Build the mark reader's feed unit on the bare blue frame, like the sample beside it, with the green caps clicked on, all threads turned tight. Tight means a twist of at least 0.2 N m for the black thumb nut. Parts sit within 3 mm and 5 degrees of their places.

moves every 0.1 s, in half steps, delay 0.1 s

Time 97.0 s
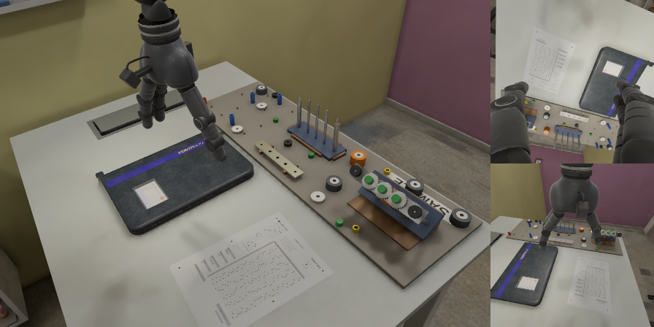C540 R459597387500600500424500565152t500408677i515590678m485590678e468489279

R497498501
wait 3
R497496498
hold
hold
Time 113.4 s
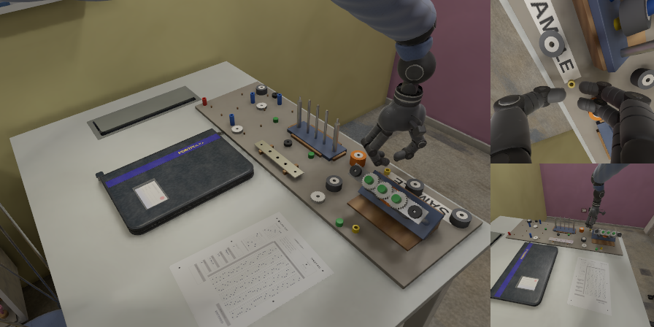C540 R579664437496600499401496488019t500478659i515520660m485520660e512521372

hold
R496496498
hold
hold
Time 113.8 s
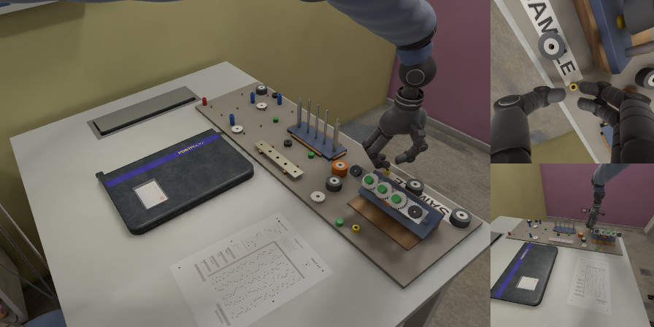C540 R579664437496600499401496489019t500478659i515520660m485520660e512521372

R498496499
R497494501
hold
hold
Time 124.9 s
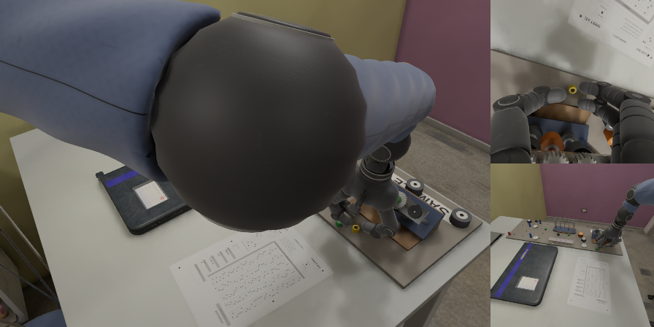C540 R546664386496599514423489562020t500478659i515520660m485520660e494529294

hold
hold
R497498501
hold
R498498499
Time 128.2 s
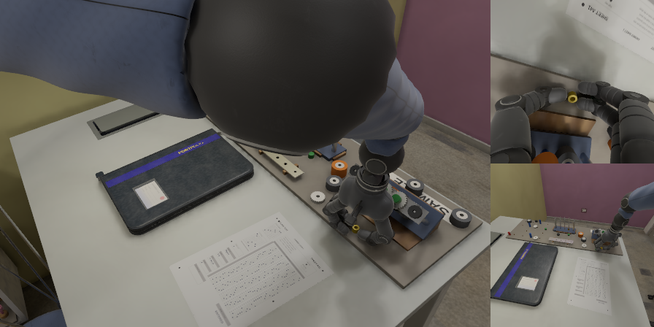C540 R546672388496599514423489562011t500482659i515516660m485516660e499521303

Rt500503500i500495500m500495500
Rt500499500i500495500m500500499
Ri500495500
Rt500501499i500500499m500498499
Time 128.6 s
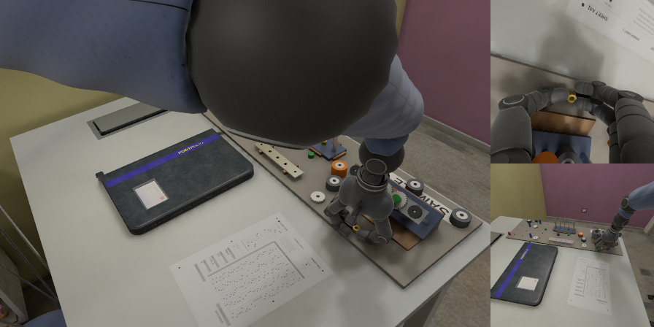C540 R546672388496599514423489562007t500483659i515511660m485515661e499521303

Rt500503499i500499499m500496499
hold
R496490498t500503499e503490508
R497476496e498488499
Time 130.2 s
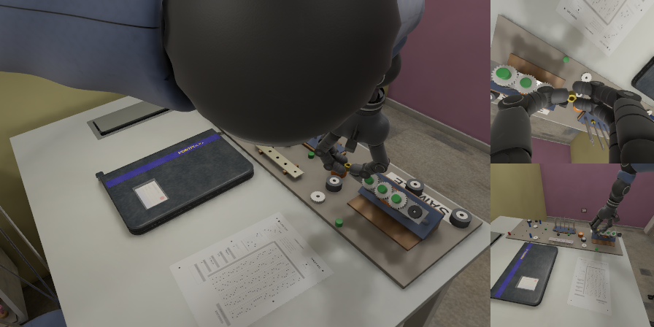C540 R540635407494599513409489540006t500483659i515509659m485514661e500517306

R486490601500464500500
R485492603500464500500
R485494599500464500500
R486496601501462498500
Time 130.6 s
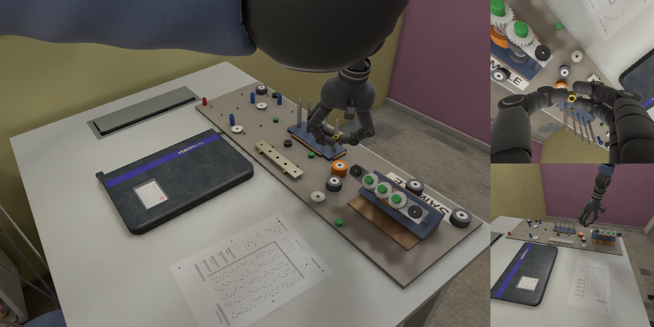C540 R537634430489599510402488513006t500483659i515509659m485514661e508518327

R486496601501464498500e523502608
R484498601500464500500e520500613
R484502601501464498500e516496616
R487502600501464498500e507496613
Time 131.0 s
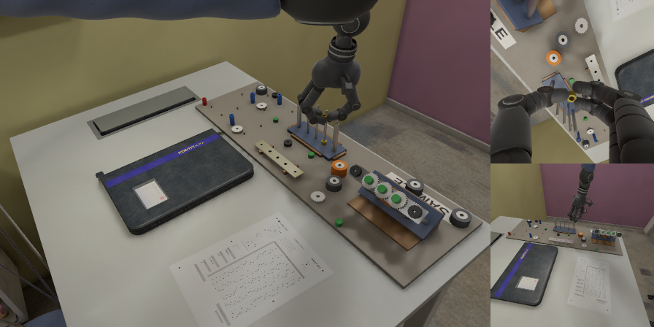C540 R534634453487599507402488484006t500483659i515509659m485514661e512517351

R487502598501464498500e503498616
R487504600501464498500
R487506584501470498500
R489510557500480500500
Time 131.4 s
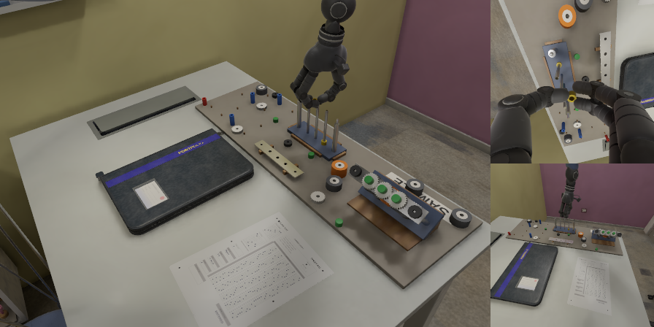C540 R532636475486599503410489458006t500483659i515509659m485514661e512517375

R493508530501488498500
hold
R496496498
hold
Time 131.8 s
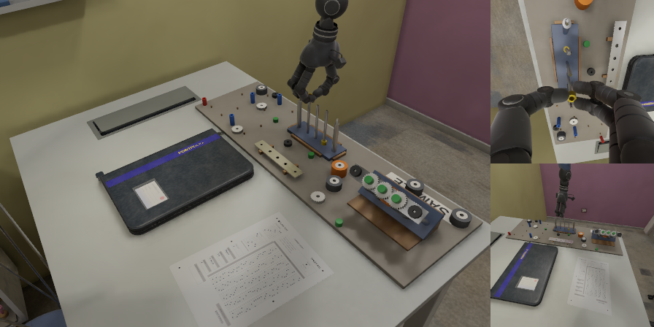C540 R531638481486599502413489451006t500483659i515509659m485514661e511518380

hold
R498500499
R496504498
R496504498
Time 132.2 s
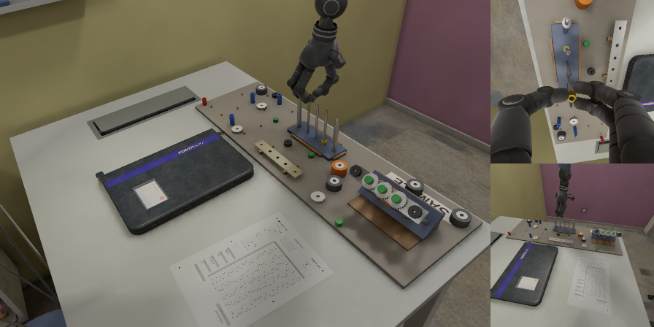C540 R531638481487599502413489451006t500483659i515509659m485514661e511518380

R496504498
R496504498
R498504499
R498502499
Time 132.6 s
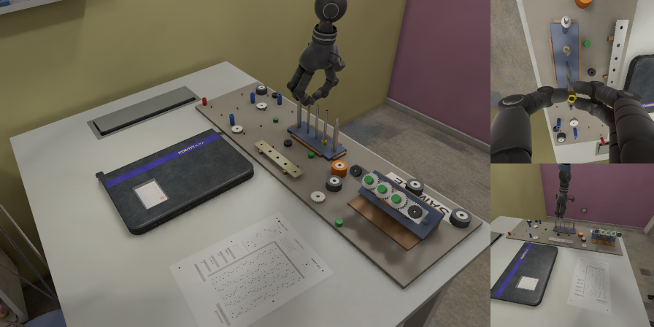C540 R531640481487599503413489452006t500483659i515509659m485514661e511519381

hold
hold
hold
hold
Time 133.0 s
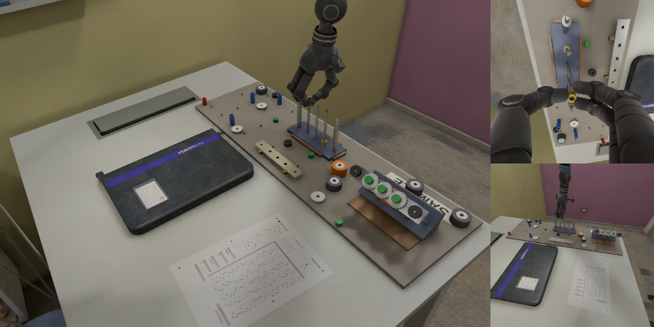C540 R531641481487599503413489452006t500483659i515509659m485514661e511519381

R496510498
R496526498
R497542496
R497552496
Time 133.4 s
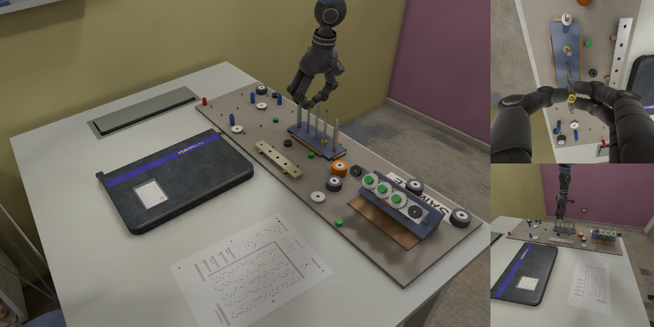C540 R531645481486599503413489452006t500483659i515509659m485514661e511521382

R497556496e496520527
R497556496
R499554497
R497552496
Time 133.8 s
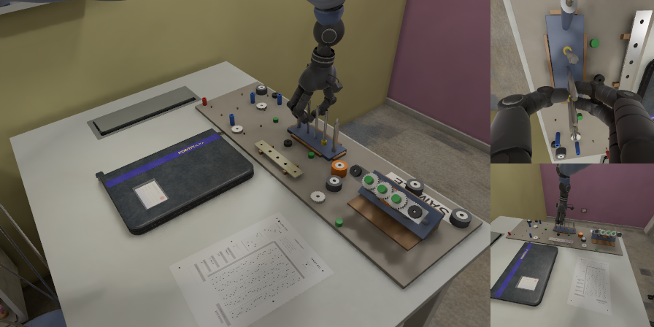C540 R531658481486599502413489452006t500483659i515509659m485514661e510525386

R497540496
R497524496
R497508496
R497500496
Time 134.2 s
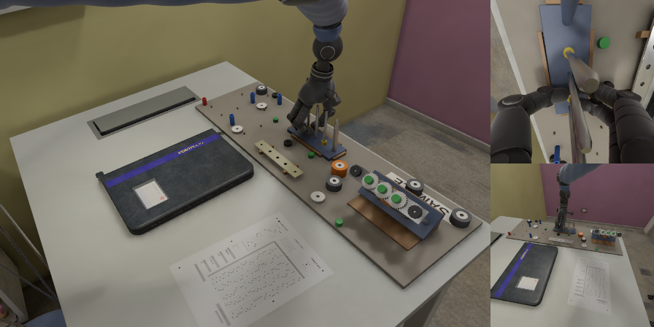C540 R531666481486599502413489452006t500483659i515509659m485513661e509528388

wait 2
R497496496t500502499m500497498
R497494496t500501500m500499500
R497492496t500499500i500501500m500501500
R499490497t500498500i500503500m500503500
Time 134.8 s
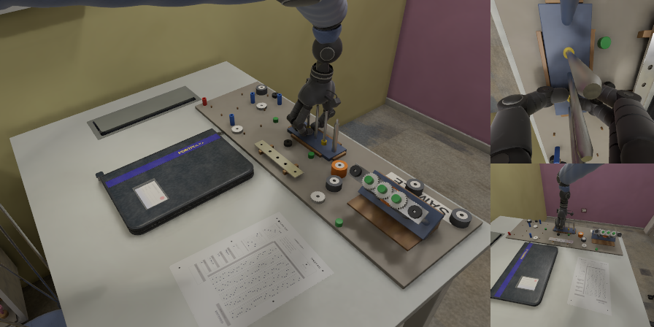C540 R531666481486599503413489452006t500483659i515509659m485513661e509528388

R499482497t500496500i500504500m500504500
R498470499t500495500i500505500m500505500
R497448501t500497499i500508500m500505499
R496428500
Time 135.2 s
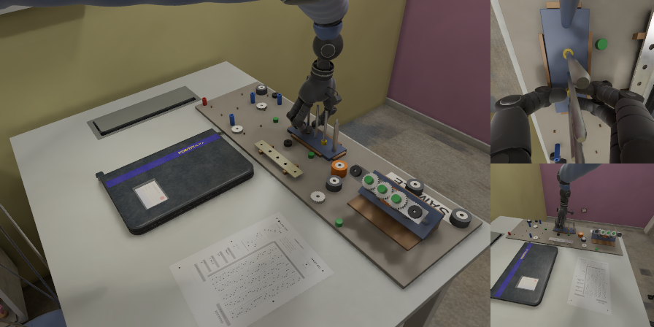C540 R531661481487599503413489452015t500478659i515514659m485518661e510525385

R496422498
R498424499i500503501e502474496
R496426500
R496428505
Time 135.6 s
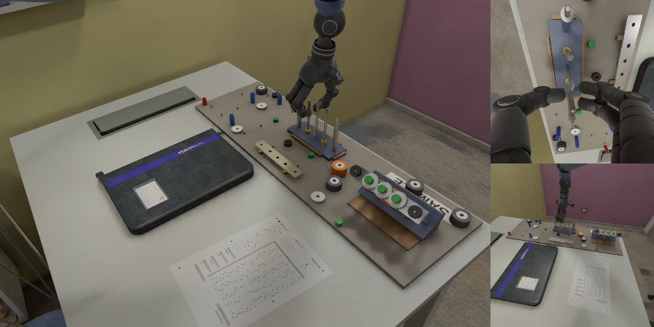C540 R531645481487599503413490452020t500478658i515520660m485520660e511519381

R487442527498498499500
R476460557496496498500
R464488581497494496500
R461512592498494495500
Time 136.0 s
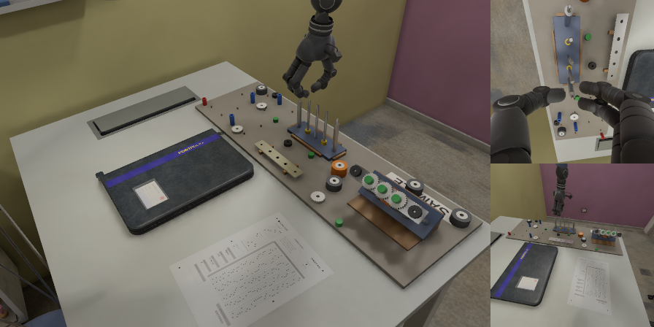C540 R528635490488599502414490450020t500478658i515520660m485520660e509517391

R462528590499494493500e474512607
R463538589499496493500e468518606
R465544585499496493500e462528604
R466548583499494493500e456532603
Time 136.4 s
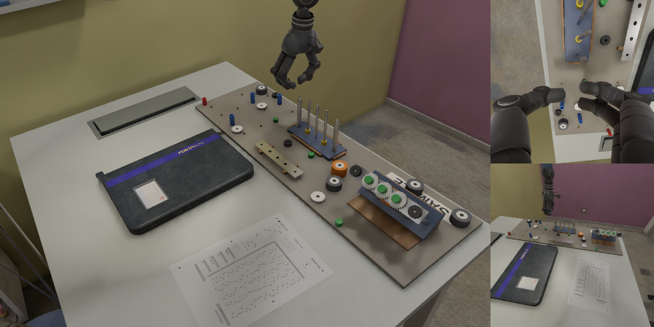C540 R520643510492600499416493447020t500478658i515520660m485520660e503521413

R466548583501494494500
R465548579501496494500
R473540562501496494500
R481526542
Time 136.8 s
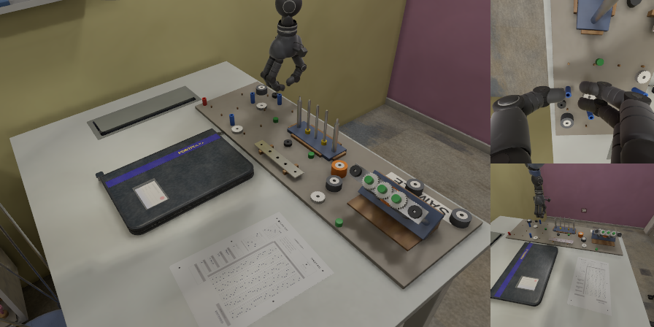C540 R513654528495600498418495444020t500478658i515520660m485520660e493527433

R490510517
R496500503
hold
hold
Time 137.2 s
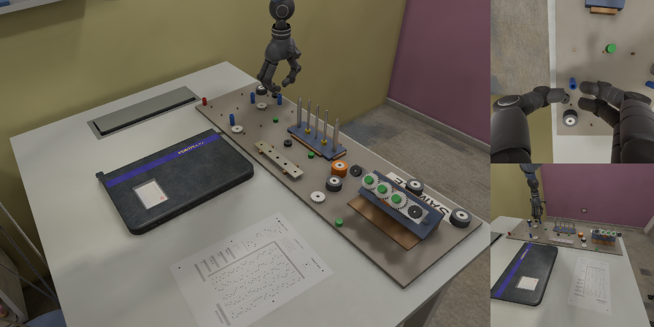C540 R512657532497600498418496443020t500478658i515520660m485520660e491528435

R499514497
R499530497
R497538496
R499534497
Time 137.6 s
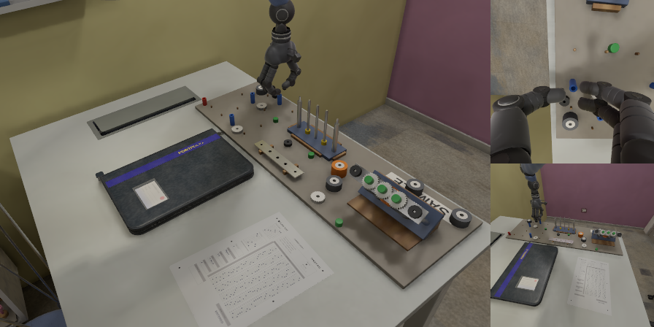C540 R512662533497600498418496443020t500478658i515520660m485520660e490532437

R499528497
R496518498
R497508496
hold
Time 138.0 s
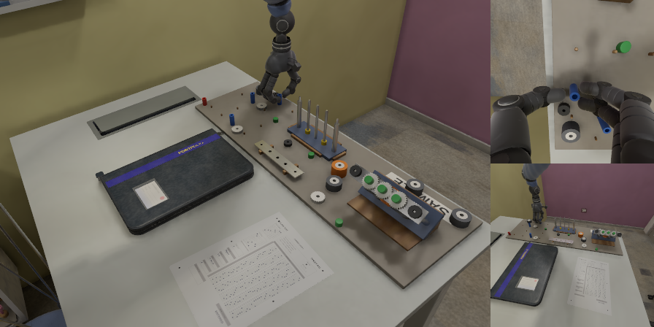C540 R512668532497600498418496443020t500478658i515520660m485520660e489535438

hold
R496496498
Rt500505500i500496500m500496500
Ri500495500m500495500
Rt500505500i500495500m500495500
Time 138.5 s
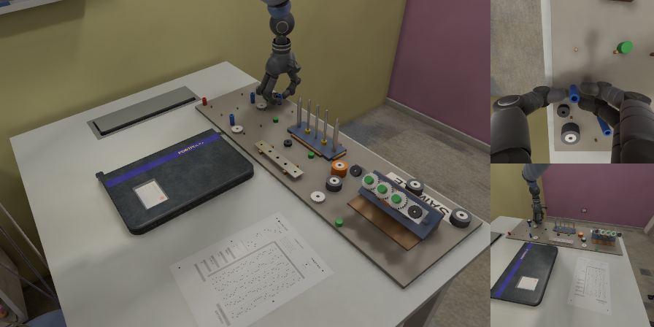C540 R512668532497600499418496443017t500480658i515519660m485519660e489535438

Rt500504500i500495500m500495500
Ri500495500m500495500
Rt500503500i500495500m500495500
Rt500503500i500495500m500495500
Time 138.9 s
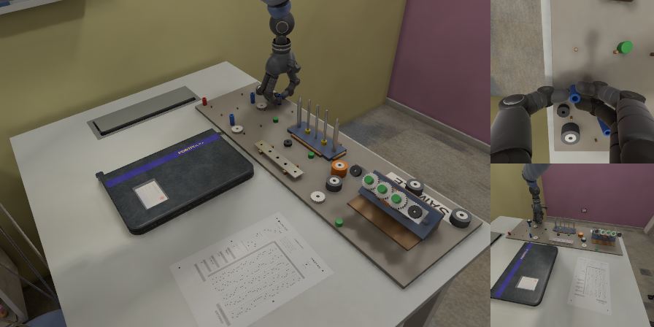C540 R512668532497600499418496443006t500485658i515513660m485513660e489535438

Rt500499500i500495500m500495500
Rt500500499i500499499m500499499
Rt500501498i500499498m500499498
R498494499
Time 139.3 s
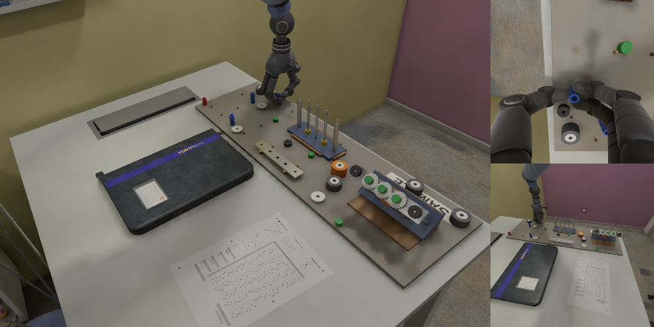C540 R512668532497600499418496443003t500484658i515510661m485510660e489535438

R498482499t500503499i500498499m500498499
R498466495
R506452472
R517444449
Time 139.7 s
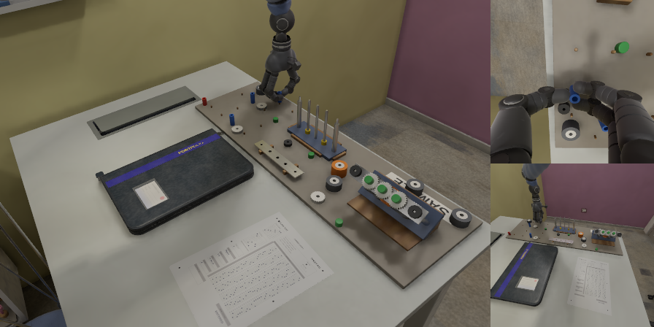C540 R512664531497600499418497443002t500485658i515510660m485510660e492531433

R527436433
R530432426e537462435
R531430424
R529432423
